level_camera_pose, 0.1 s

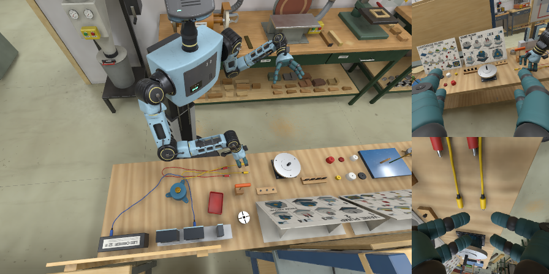R 224 986 428, 42 90 -10, -9 15 98, 26, tips 19 -21 109, 19 21 109, -19 21 109, -19 -21 109. L 442 690 771, 12 31 -94, -97 22 -5, 112, tips 19 66 131, 19 -66 131, -19 -66 131, -19 66 131. Base. Camera 1051, 1 86 51, 100 -1 0
R556746357542590490491515598026t500500500i500500500m500500500r500500500 L611672443512531406403522495112t500500500i500500500m500500500r500500500 B500500500

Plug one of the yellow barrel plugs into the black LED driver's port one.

R555750357533594492488512599026
